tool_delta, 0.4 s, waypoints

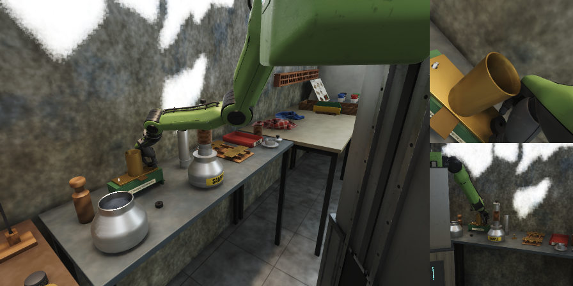R -270 378 817, 14 97 19, -82 0 57, 22, tips 15 21 124, 15 72 126, 7 43 70, -10 40 63. Base. Camera 480, -1 34 94, 100 2 0

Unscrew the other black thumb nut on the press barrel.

R498501501503509518511t500493500i500508500m500501503r500500503
